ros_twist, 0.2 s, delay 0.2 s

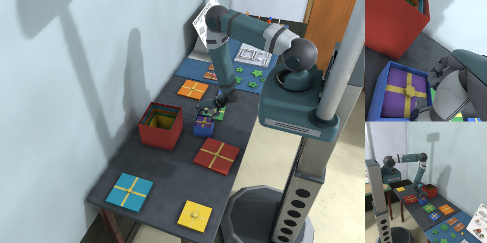R 429 -88 80, 7 2 -100, 95 -32 6, 21, tips 16 21 107, 17 72 108, 6 44 74. Base. Camera 55 996 1213, 30 -64 -71, -92 -38 -4

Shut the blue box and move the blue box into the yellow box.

twist: {linear: {x: -0.025, y: -0.214, z: -0.021}, angular: {x: -0.32, y: 0.07, z: -0.15}}
gripper: {position: 0.022}
thumb: {thumb_x: 0.000, thumb_y: 0.000, thumb_z: 0.000}
index: {index_x: 0.000, index_y: 0.000, index_z: 0.000}
middle: {middle_x: 0.000, middle_y: 0.000, middle_z: 0.000}
cmd_vel: {linear: {x: 0.000, y: 0.000}, angular: {z: 0.00}}
